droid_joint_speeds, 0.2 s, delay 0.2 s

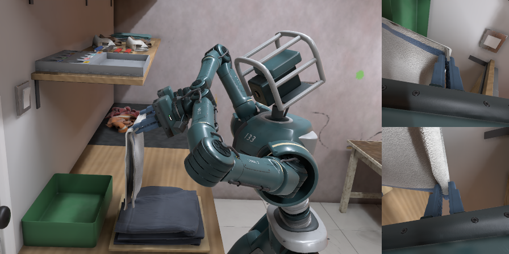R joints 150 30 -116 127 -110 70 11, 460 -86 1162, 89 1 -46, 46 1 89, 12. L joints 115 39 -78 128 59 -92 -6, 462 95 1174, 89 -8 -45, 46 0 89, 4. Torso joints 328. Base. Camera 356 1111 1516, -5 -95 -31, -100 3 6

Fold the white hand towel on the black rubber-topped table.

[-0.34, -0.13, -0.26, -0.31, -0.85, -0.05, 0.30, 0.94, -0.22, -0.05, -0.27, -0.33, -0.78, 0.41, -0.02, 1.00, 0.003, 0.000, 0.000, 0.00]
